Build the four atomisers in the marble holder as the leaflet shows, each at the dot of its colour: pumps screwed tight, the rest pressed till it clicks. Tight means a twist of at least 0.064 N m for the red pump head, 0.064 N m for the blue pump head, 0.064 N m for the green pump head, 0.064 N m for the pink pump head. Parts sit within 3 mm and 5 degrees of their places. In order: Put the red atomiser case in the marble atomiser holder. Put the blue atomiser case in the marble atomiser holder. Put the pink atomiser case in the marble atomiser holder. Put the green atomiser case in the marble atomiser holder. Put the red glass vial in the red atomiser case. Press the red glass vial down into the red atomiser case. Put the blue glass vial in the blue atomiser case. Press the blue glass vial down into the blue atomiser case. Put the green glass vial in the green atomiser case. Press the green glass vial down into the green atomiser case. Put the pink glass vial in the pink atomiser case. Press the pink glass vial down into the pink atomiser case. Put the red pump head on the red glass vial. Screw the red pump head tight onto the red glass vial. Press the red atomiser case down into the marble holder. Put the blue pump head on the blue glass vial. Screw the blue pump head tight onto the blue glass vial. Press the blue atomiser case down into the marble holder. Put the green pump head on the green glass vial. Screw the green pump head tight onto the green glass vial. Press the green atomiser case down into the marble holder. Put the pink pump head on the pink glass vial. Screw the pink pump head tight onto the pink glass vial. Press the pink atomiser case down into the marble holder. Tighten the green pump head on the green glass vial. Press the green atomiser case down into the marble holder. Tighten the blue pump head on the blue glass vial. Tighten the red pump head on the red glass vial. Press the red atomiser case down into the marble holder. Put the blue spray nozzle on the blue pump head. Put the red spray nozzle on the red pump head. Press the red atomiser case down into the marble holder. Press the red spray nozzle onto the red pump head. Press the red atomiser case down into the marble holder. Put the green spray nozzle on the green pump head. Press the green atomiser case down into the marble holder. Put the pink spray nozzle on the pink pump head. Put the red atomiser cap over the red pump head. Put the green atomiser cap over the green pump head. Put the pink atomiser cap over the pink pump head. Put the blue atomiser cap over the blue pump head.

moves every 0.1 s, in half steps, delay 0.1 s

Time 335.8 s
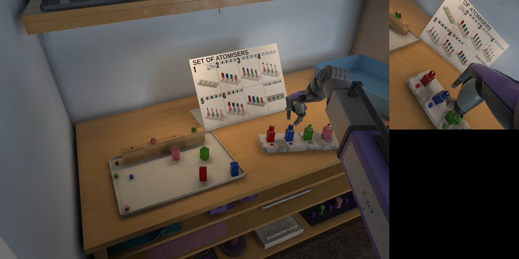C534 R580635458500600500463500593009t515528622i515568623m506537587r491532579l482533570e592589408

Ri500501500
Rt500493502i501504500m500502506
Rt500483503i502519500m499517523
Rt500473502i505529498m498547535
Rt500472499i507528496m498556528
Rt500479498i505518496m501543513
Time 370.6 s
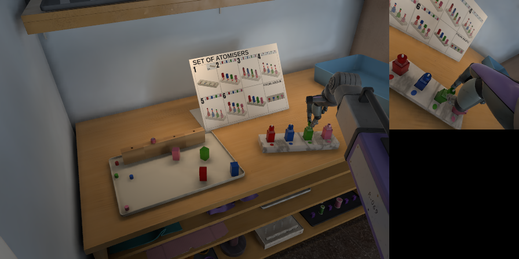C534 R598639458500600500498500600000t515534622i516562622m507533570r492529564l483531556e598592406

R501504498
R501504498
R500498500
hold
hold
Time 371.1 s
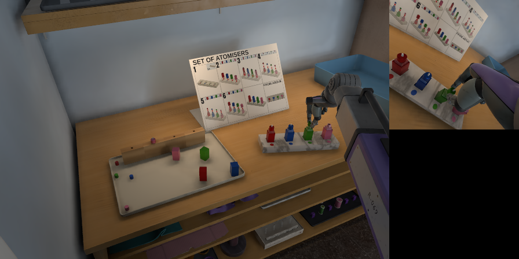C534 R598640458500600500498500600000t515535621i516562622m507533570r492529564l483531556e598593406

hold
hold
hold
R499494498
R499490498
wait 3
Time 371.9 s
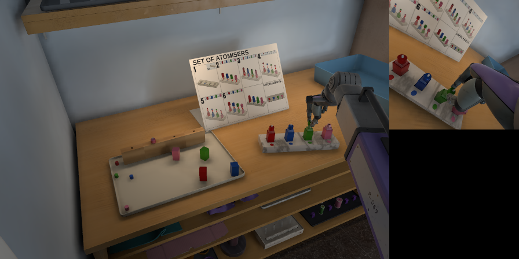C534 R598639458500600500498500600000t515535621i516562622m507533570r492529564l483531556e598592406

R501500498502500499500
R499500496504500499500
R499500496504500499500
hold
hold
hold
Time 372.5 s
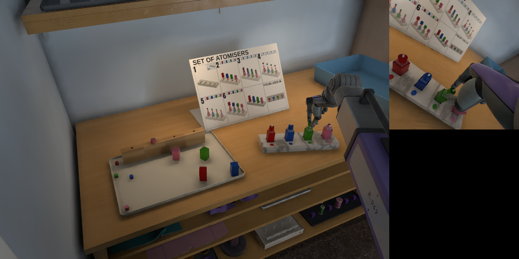C534 R598639458501600502498498600000t515535621i516562622m507533570r492529564l483531556e598593404

hold
R500502500
R500504500
R501504498
R499504498
R499504498
R500504500
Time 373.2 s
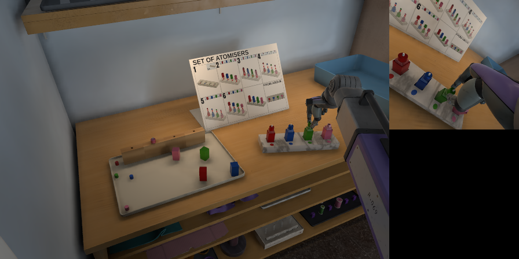C534 R598640458501600502498498600000t515535621i516562622m507533570r492529564l483531556e598594404

R500504500
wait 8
Rt501505499i501493499r500500499
Rt500501500i500498500l500500501
Rt500499500i500501500r499500500l500500499
Rr499500500l501500500
Rt500499500i500501500r500500499l501500500
R501498498i500501500r501500500l500500501
Rt500497500i500503500
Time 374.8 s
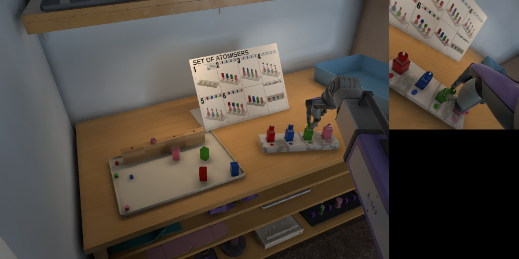C534 R598641458501600502498498600001t515533622i516564623m507533570r492529564l483531556e598594404

Ri500503500
hold
Rt500496500i499502500m500501504r499500504l500500505
Rt500496500i499502500m500501510r499499506l500500509
R498498499498500501500m500500510r499501509l500499508
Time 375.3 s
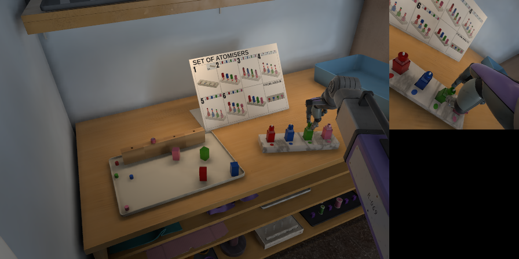C534 R598641458501600502498498600006t515530622i516567623m507533571r493529565l483531557e598594404

Rm500502509l500501506
R498496499498500501500m499503505r499502505l499502504
Rm499503505l500502504
R500498500r499501503
Rl500500502
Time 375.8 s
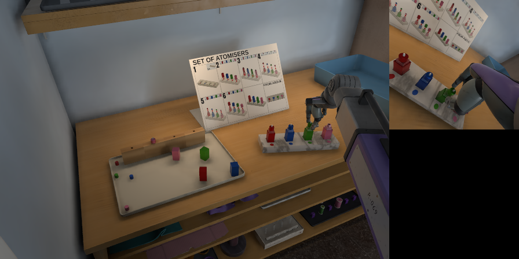C534 R598641458500600501498499600011t515527622i515569623m506536583r491531576l482532567e598594405

Rm500500502
Rl500500501
Rt500502500i500502500l500500502
Rt500504500i500499500
Rt500504500
Rt500504500
Rt500504500i500498500
hold
Rt500504500
